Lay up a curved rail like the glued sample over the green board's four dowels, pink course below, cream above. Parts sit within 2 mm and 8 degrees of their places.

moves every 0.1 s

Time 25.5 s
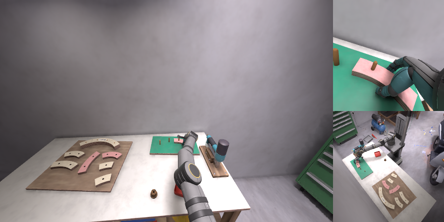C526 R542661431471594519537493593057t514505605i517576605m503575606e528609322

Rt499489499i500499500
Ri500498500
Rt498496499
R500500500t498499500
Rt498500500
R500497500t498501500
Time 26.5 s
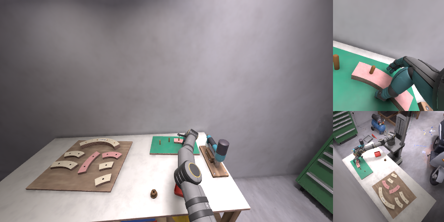C526 R542655431471594519537493593060t512502604i517575605m503574606e528607321

R500454500t501502500
R501463499
R501478499
hold
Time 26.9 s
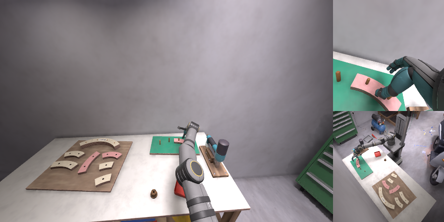C526 R541642431471594519537492593058t513504604i517575605m503574606e529603320

hold
hold
hold
B501506500
B503517500
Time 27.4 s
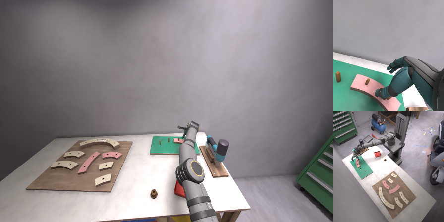C526 R541642431471594519537493593058t513504604i517575605m503574606e528603320

B505529500
B507540500
B509549500
B510556500
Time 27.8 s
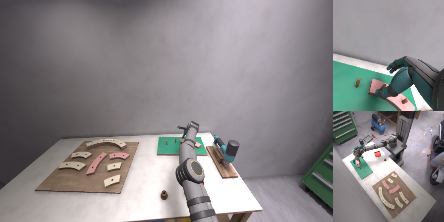C526 R541642431471594519537493593058t513504604i517575605m503574606e529603320

B510561500
B511564500
B511564500
B511562500
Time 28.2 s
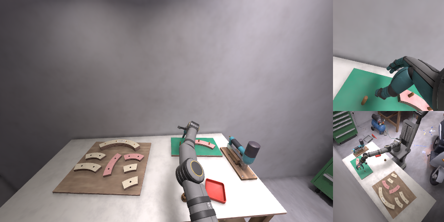C526 R542642431471594519537492593058t513504604i517575605m503574606e530603320

B510557500
B509550500
B507541500
B505531500
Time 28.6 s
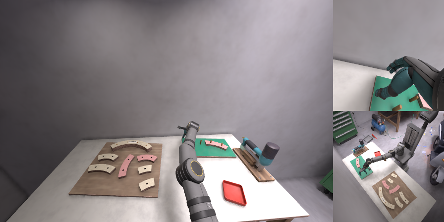C526 R542642431471594519537492593058t513504604i517575605m503574606e530603320

B503519500
hold
hold
hold
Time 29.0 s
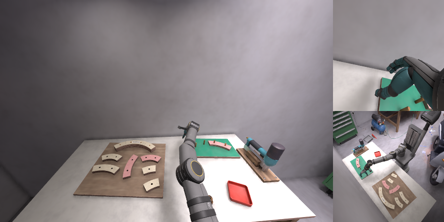C526 R542642431471594519537493593058t513504604i517575605m503574606e529603320

hold
hold
hold
R491499495499495497500
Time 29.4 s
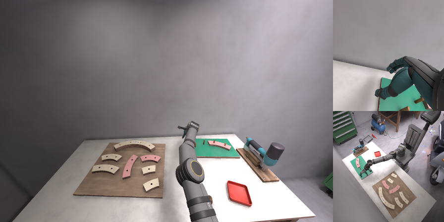C526 R542642431471594519537492593058t513504604i517575605m503574606e529603320

R480499489498490494500
R470499484497485492500
R467500482496484490500
R466499482497483489500
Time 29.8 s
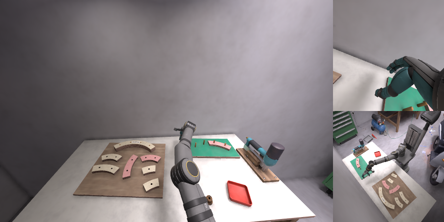C526 R532642425477597512521493598058t513504604i517574605m503574606e523599317

R465499481497482489500
R464499481498482489500
R464499480499482489500
R464499480500482489500
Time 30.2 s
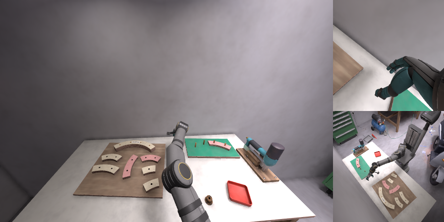C526 R521642419488599506500494600058t513504604i517574605m503574606e515596312

R464499480500482489500
R464499480500482489500
R465500480501482489500
R465500480502482489500
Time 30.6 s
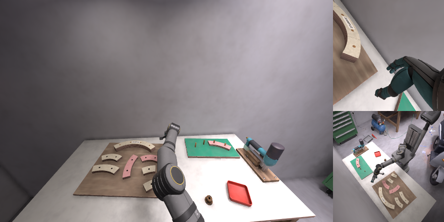C526 R506642411503600506473495596058t513504604i517575605m503574606e508592305

R465500480503482489500
R465499480503482490500
R465499479504482490500
R465500479504483490500
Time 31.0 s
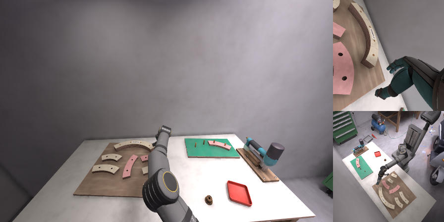C526 R495641404513598512453495588058t513504604i517575605m503574606e502589298

R465500479505483490500
R465500479506482491500
R465500479506482491500
R466500479507482492500
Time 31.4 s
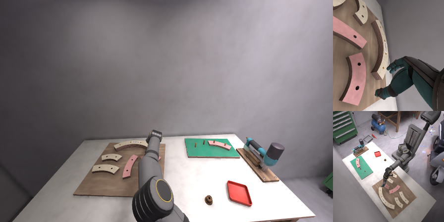C526 R480642396522594525432497573058t513504604i517575605m503574606e498587290

R466500479507482492500
R466500479508482492500
R466500479508483493500
R466501479509483494500
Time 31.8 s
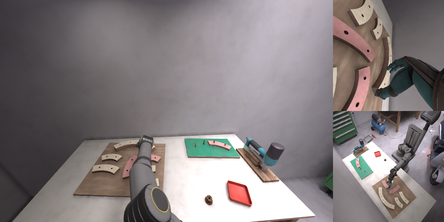C526 R467642388524589540417498555058t513504604i517575605m503574606e496584282

R467502479509482494500
R467505479510482494500
R468507479510482495500
R469511479510482496500e504493494
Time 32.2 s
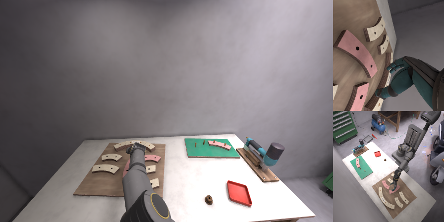C526 R454643381519581556406499534058t513504604i517574605m503574606e497581278

R471514481510483497500e500498496
R477520485509484497500e496503498
R485524490508486498500e491510498
R493523495506490499500e487515496
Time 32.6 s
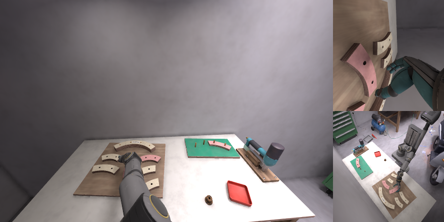C526 R445650375510573568401500514058t513504604i517574605m503574606e496582276

R498520499504494499500e485518494
R500512500e489514496
hold
hold
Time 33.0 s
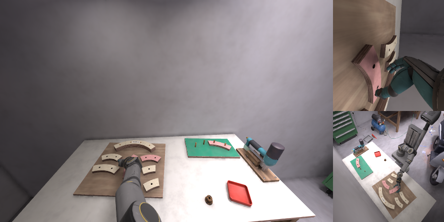C526 R444655375507571571400500509058t513504604i517574605m503574606e492586275

hold
R501508500e493508497
R501515500e488516495
R501518500e487520495
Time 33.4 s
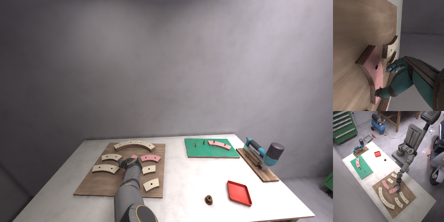C526 R444658374507571570400500509058t513504604i517574605m503574606e490589274

R501516500t500504500i500498500m500497499e490518496
R501512500t500506500i500495500m500495499
R501507500m500495500
R501503500t500501500i500499500m500499500
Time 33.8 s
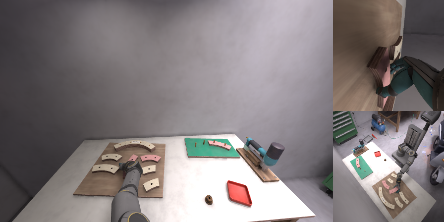C526 R444663374507571570400500509049t513509604i517571605m503570605e487594273

Rt500508500i500495500m500497500
Rt501516498i500490499m500495499
R501501501t501518498i501488499m500494499
Rt502521495i500485498m500492499
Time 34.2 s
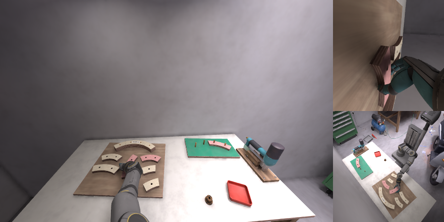C526 R444663374506571571400500509040t513516604i517568605m503568605e487594273

R502500501t502524493i500483497m500491498
R502497501t502527492i500479496m500488498
R502490501t502527492m501487497e500498497
R501477501t501524493i500481496e501494494
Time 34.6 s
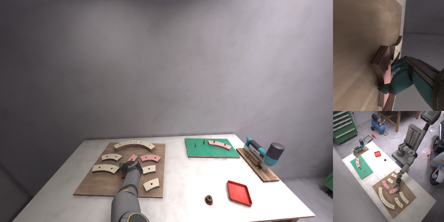C526 R444662374507571570400500509038t513516604i517567605m503567605e487594272

R500466500t501519495i500486498m501491498
R500458500t501521494i500485497m500491498
R501458500t501525493i500484497m500490498
R501471500t502528491i500482496m500489497
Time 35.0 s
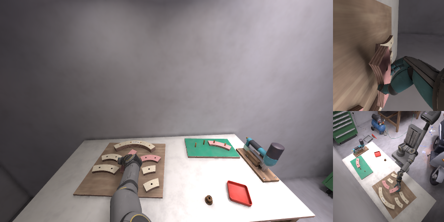C526 R444648374507571571400500509038t513515604i517566605m504566605e489588270

R501486500t502529491i500481496
hold
hold
hold
R510495504500503501500
